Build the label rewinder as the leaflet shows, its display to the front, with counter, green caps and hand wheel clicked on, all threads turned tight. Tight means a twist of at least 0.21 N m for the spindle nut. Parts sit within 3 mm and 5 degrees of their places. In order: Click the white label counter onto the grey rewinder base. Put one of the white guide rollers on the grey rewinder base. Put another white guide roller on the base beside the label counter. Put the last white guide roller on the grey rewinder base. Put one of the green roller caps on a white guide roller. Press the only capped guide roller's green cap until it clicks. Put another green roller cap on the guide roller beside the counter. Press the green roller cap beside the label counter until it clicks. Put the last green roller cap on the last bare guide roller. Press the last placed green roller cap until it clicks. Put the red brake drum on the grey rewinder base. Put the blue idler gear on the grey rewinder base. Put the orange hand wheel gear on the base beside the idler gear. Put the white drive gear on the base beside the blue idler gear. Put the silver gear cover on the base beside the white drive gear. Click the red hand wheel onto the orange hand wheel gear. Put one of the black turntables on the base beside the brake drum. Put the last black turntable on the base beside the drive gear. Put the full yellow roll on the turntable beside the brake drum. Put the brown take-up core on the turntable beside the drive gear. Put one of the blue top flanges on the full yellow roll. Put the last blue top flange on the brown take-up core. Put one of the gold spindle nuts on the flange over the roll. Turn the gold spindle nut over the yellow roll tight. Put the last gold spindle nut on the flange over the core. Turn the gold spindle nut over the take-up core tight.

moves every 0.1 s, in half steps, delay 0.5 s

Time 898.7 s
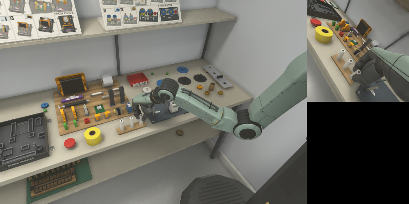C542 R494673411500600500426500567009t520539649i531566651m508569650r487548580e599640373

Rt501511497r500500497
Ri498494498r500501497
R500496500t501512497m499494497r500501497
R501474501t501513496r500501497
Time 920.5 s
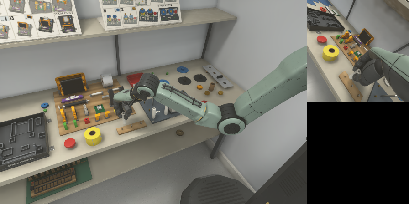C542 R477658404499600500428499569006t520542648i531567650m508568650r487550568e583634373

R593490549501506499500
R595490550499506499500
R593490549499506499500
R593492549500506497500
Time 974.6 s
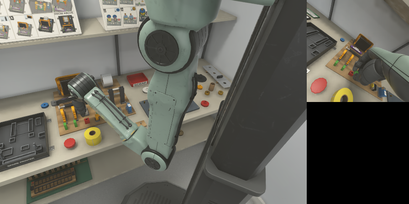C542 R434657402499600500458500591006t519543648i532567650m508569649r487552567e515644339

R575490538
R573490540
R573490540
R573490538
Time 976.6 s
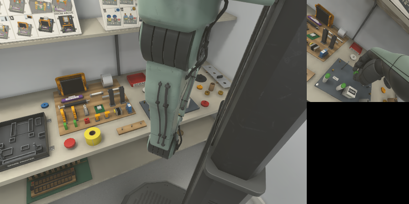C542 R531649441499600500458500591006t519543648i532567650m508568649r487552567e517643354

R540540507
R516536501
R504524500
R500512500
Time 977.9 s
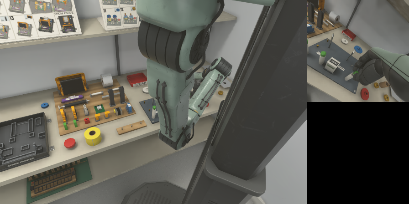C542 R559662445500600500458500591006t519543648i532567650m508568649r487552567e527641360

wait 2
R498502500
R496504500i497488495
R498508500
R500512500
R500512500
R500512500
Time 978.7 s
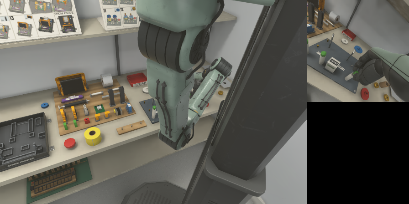C542 R559662445500600500458500591006t519543648i532567650m508568649r487552567e527641360

hold
hold
hold
Rt503512496i498492497m500495498
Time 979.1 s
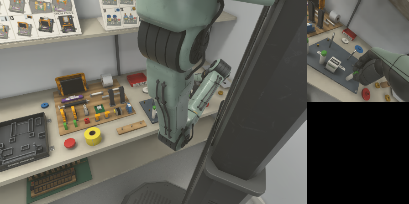C542 R559664445500600500458500591006t519543649i531567650m508568649r487552567e526641359

Rt501504499i499497499m500498499
Rt500499500i500501500m500501500
hold
Ri500501500m500501500
Rt500500499m500501500
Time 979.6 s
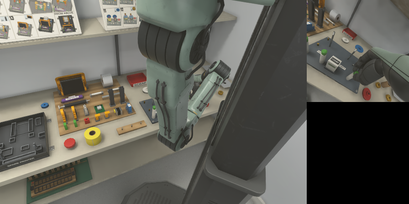C542 R559665445500600500458500591006t519543649i531567650m508568649r487552567e526641359

Rt500498500i500503500m500503500
Rt501494500i500508499m500507500r500498503
Rt501495500i499508499m500508500r500497507
Rt501498500i499504500m500504500r500497508
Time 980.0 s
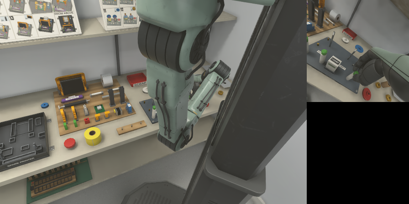C542 R559665445500600500458500591010t518540649i532568650m508569649r487552567e526641359

Rm500500501r500498507
Rr500499505
hold
Rr500500502
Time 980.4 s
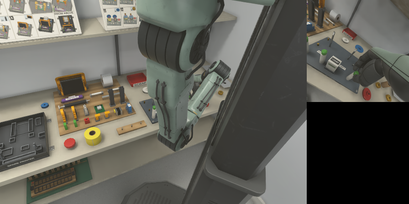C542 R559665445500600500458500591018t519537649i532574650m508574649r487551569e526641359

hold
hold
R500490498
R500482500
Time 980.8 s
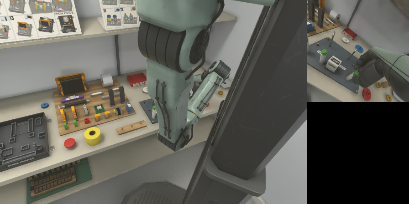C542 R559665445500600500458500591021t519536649i531576650m508576650r487548578e526641359

R497478508
R493480515
R490490523
R488500525
R493510515
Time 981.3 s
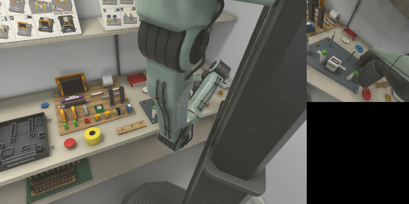C542 R559664445500600500458500591021t519536649i531576650m508576650r487548579e526641359

R498520506
R500528500
R500540500t499501500
R498548502
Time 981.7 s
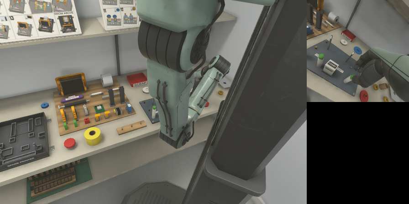C542 R557661448500600500458500591021t519536649i531576650m508576650r487548579e527640362

R498554502
hold
hold
Rt498500502
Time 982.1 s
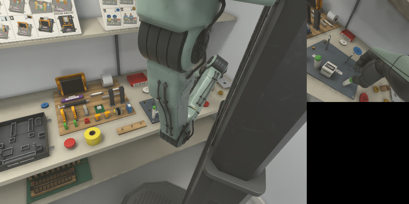C542 R557662450500600500458500591020t520536648i531576650m508576650r487548579e527640363

Rt497500502
R496548502t497499502
R496528502
R500506502504500504500
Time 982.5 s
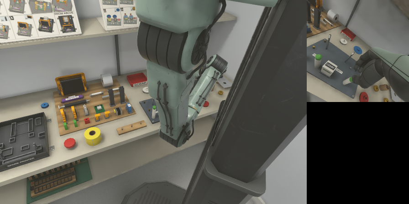C542 R557662450501600498458502591020t521537647i531576650m508576650r487548579e527640364

R510494503506506502500t498499501
R522486502506512502500t498499501i500501500m500501500
R536492503504522500500t499495500i500504500m500504499
R548504506502530500500t501493499i500508500m500508499
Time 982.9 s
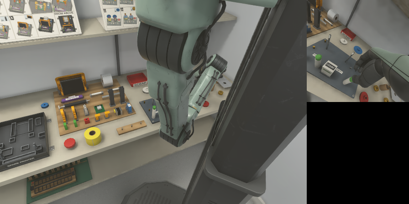C542 R557662450502600498458503591020t520537648i531576650m508576650r487548579e527640364

R549514508502534500500t502490499i500510500m500510500
R549516510502536498500t502489499i500511500m500511500
R547518508500536498500t501490499i500510500m500510500
R546518508500536500500
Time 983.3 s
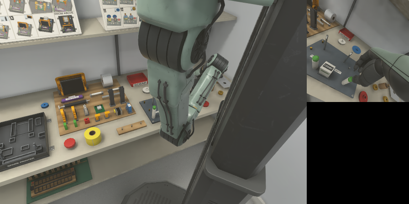C542 R560660451500600499464501593022t518536650i531576650m508576650r487548579e528640364

R545518510500534498500t500497500
R545520510500534498500
R545520510502536498500
R546524508502536498500
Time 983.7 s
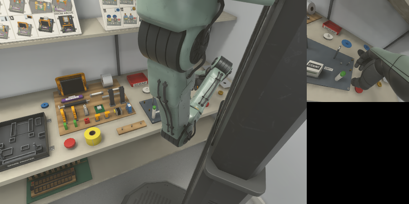C542 R569663452500600500487500599043t519526649i531587650m508587650r487548579e529640363

R534528505500528498500
R522530504500520498500
R510524503500512498500
R502516500
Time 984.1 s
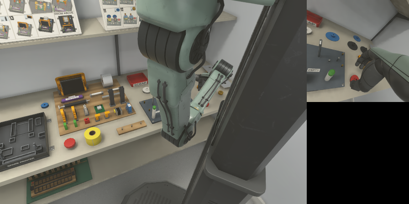C542 R581667454499600500517501599055t519519649i531593650m508594650r487548579e529640363

R500506500
R500502500
hold
hold
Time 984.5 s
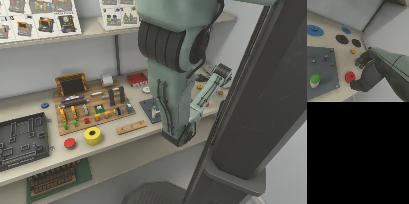C542 R588673456500600500535500594055t519519649i531593650m508594650r487548579e529640362

hold
R500510500
R502522502
R502530502
R500532500
R500530500
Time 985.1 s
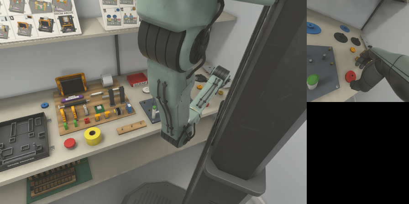C542 R588675456500600500536500593055t519519649i531593650m508594650r487548579e528640362

R500524500t500502500i500498500m500499500
R500520500t500504500i500499500
R500514498t500509499i500496499m500496499r500501498
Rt500501500i500499500m500498500r500500501
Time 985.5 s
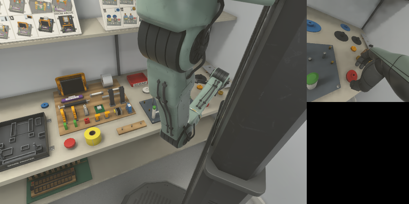C542 R588679456500600500536500593055t519519649i531593650m508594650r487548579e528640362

R500502500t500498500r500500501
Rt500499501i500500501
Rt500503500i500495500m500496500
Rt500504500
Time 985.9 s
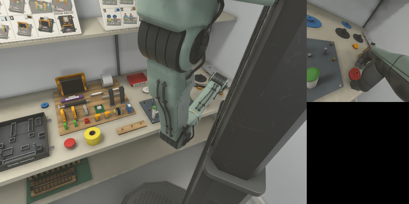C542 R588685456500600500536500593052t520522649i531592650m508593650r487548579e527641361

Rt500505500i500494500m500496500
Rt500499500i500499500m500496500
Rm500496500
Rt500505499i500497499m500499500
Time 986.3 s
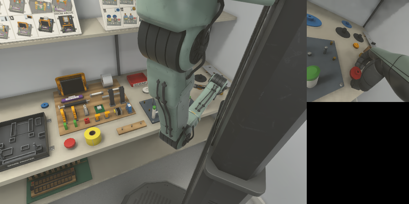C542 R588685456500600500536500593049t519523649i531591650m508591650r487548580e527641361

Rt501514498i499493499m500498499r500500497
Rt501521496i499491498m500495498r500500496
Rt502520496i499490498m500492498
Ri499489498r500500496
hold
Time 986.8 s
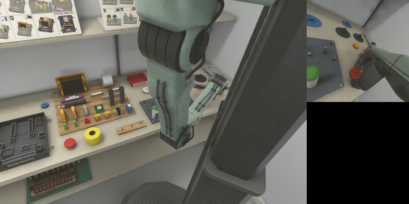C542 R588685456500600500536500593043t519524649i531586650m508585650r487548580e527641361

Rr500500497
Rt501519496r500501497
hold
R500496500r500501497
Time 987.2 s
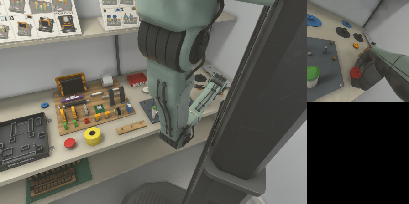C542 R588685456500600500536500593040t520527649i531586650m508586650r487548575e527641361

R498472500500498502500
R494444500500494500500r500501497
R480420496500490500500
R462408493500486500500
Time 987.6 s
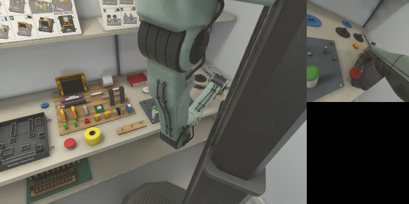C542 R588685456500600500536500593040t519527649i531586650m508586650r487549571e527641361

R439418489500482502500t502519496m500492497r499501499
R415436485498482502500
R399456484498482502500
R393468483500482502500
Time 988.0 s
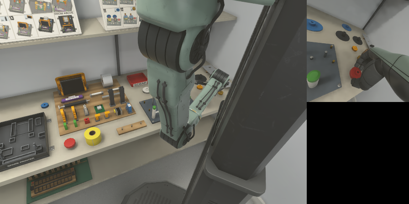C542 R586674456500600500532500595040t519527649i531586650m508586650r487550568e528640362

R391474483500482502500
R391476485498482502500
R391480487498482502500
R389482489500482502500
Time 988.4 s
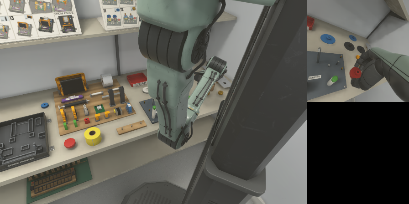C542 R572660453501600500521500598040t520527649i531586650m508585649r486551567e526641361

R386484490500482502500
R388488493500482504500
R396492497500484504500
R406496498500484502500
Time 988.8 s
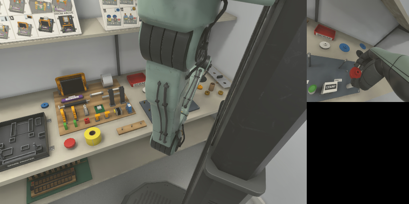C542 R546654449501600500507500600040t520527649i531586650m508585649r486551567e517643354

R426504498500488502500
R448510500500492502500
R472512500
R492512499500498502500
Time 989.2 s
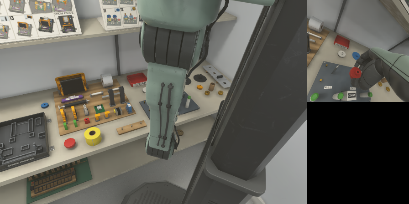C542 R522651448500600500494500600040t520527649i531586650m508585649r486551567e513644350

R500508500
hold
hold
R500500500
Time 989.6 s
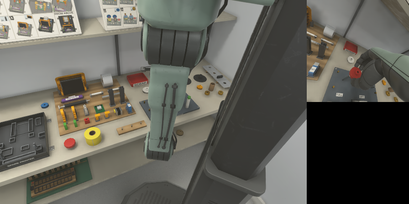C542 R510653448500600500487500599040t520527649i531586650m508585649r486551567e512644348

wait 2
R500506498
R500512498
R500514498
R500512500
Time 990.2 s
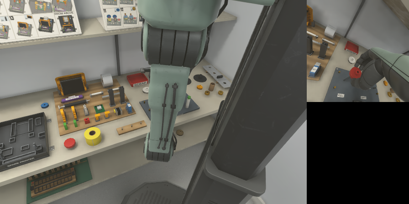C542 R510654448500600500487500599040t520527649i531586650m508585649r486551567e512644347

R500512500
R498512500
hold
R500502500
hold
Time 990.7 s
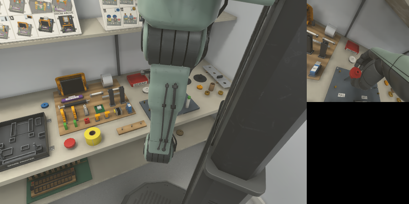C542 R510656447500600499487500599040t520527649i531586650m508585649r486551567e511644345

hold
R500520498
R500542498
R500556500
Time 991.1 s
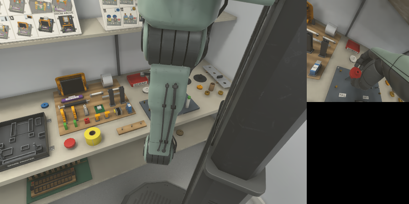C542 R510658447500600500487500599040t520527649i531586650m508585649r486551567e511644344

R500564500
R500562500
R500558500
R500548498
R500536500
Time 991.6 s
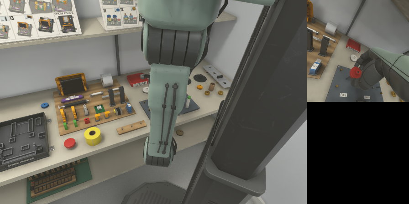C542 R510662447500600500487500599040t520527649i531586650m508585649r486551567e511644342

R500524500
R498514498
hold
R500500500
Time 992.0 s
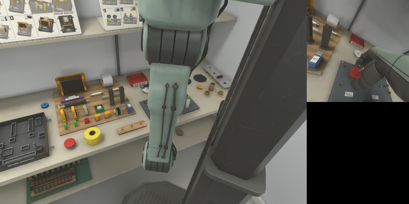C542 R510678447500600499487501599040t520527649i531586650m508585649r486551567e510644336

hold
hold
Rt501510498i499494499m500496499
Rt501500500i500499500m500499500
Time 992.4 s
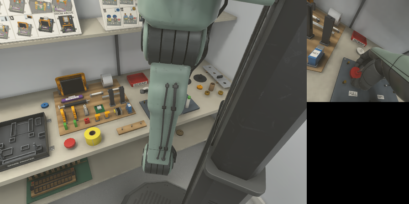C542 R510682447500600500487500599040t520527649i531586650m508585649r486551567e510644335

Rt500499500i500501500m500501500
hold
Rt499500500i500501500m500501500
Rt500499500i500501500m500501500
Rt500495500i500505500m500505500r500500501
Rt500492499i499509499m500509500r500498506
Rt500494500i499506500m500506501r501497508
Rm500502500r501497508
Rt500500501i500499500r500499506
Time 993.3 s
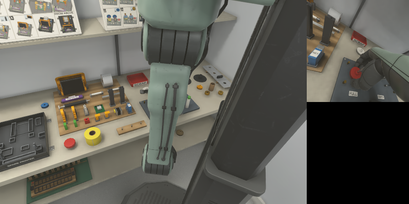C542 R510682447500600500487500599044t520524649i532588650m508587649r486551567e510644335

Rt500501500i500499500r500500504
hold
hold
R498476500r500500501
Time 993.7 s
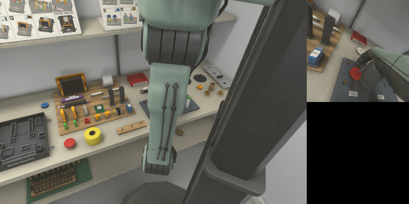C542 R510682447500600500487500599059t519517649i531595650m508595650r487548575e510644335

R496446500500498500500
R484422501500496500500
R468410501500496500500t500502500i500498500m500499501
R448414504500496500500t500505500i500495500m500496501
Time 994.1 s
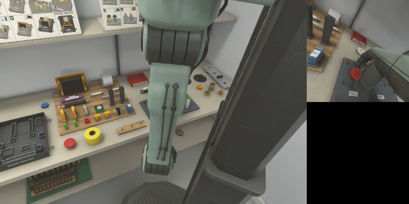C542 R510682447500600500487500599057t520518649i531594650m508594649r487548579e510644335

R427428504498494500500i500495500m500495500
R409446504498494500500t500504500i500495500m500494500
R399462506500494502500t500499500i500499500m500499500
R395476505500494502500t500505499i500497499m500497499r500500499
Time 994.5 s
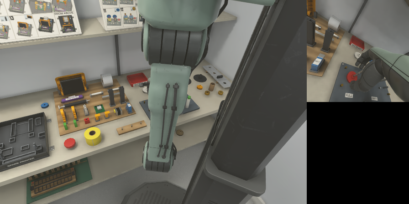C542 R506667447500600500485500599057t520518649i531594650m508594650r487548580e511644339

R395484503500494500500t500501500i500499500m500499500r500501500
R394488501500494502500t500501500r500501500
R394492499500494502500t500507499i500496500m500496499r500500499
R394496495500494502500t500501500i500499500m501500500r500499500
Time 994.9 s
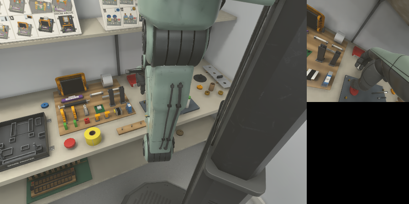C542 R490655448500600500482500598046t520523649i531588650m508588650r487548580e510644347

R394496493500494502500
R394498493500494502500i500502500r500500501
R394502491500494502500
R395504489500494502500
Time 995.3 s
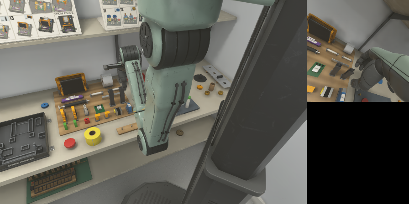C542 R464652449500600500477500597041t520526648i531586650m508586650r487549579e504643356

R395506487500494500500
R395508487502494500500
R395510487502494502500
R395510489500494502500
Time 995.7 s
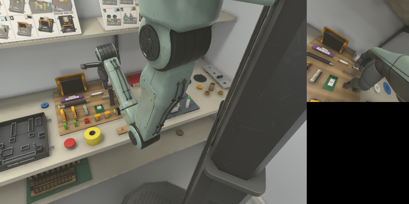C542 R440651447500600500473500596042t519526648i531586650m509587650r487548580e496641362

R394512491500494502500
R394514491500494502500
R396516491500494502500
R396516493502494502500
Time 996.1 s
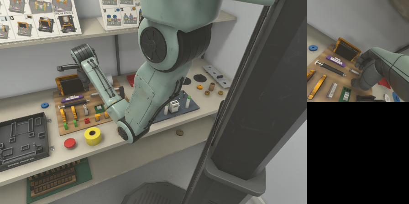C542 R420653445501600500469500595042t519526649i531587650m509587650r487548580e488638365

R396518495502494502500
R398526495500494502500
R402532498500494502500
R416540499
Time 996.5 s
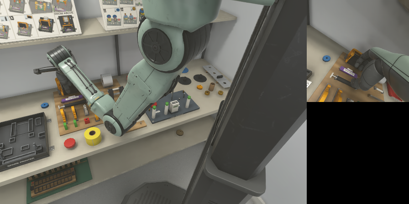C542 R393656442501600499464501593042t519526649i531587650m509587650r487548580e472632370

R434548498502496502500
R462550499
R486544501
R498530502
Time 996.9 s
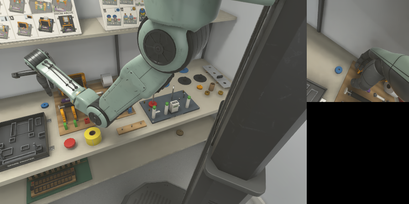C542 R371662441501600499460501592042t519526649i531587650m509587650r487548580e458623373

R502518502
R502508502
hold
hold
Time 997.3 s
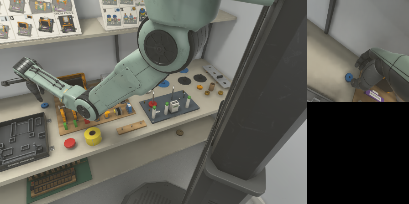C542 R361672441501600500459500591042t520526649i531587650m509587650r487548580e452619374

hold
R500500500
hold
hold
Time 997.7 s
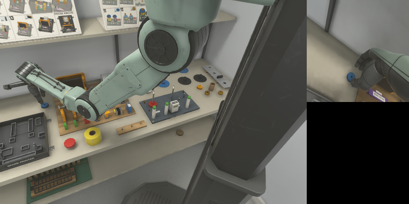C542 R361674441500600500459500591042t520526649i531587650m509587650r487548580e452619374

R502510500500498500500
R504522500
R504530500
R502532500
R502530498
R500526498t500502500i500499500m499498500
R500518500t500503500m499499500
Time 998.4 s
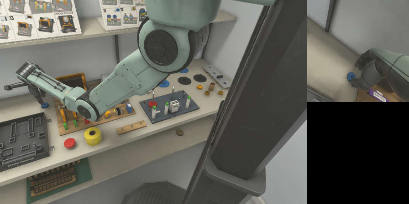C542 R361677441500600500458500591042t520526649i531587650m509587650r487548580e453620374

R500512500t500509499i500496500m500496499r500500498
R500506500t500501500i500498500m500499500r501500500
Rt500505499i500497499m500496499r500500499
Rt500497500i500501500m500501500r500500501
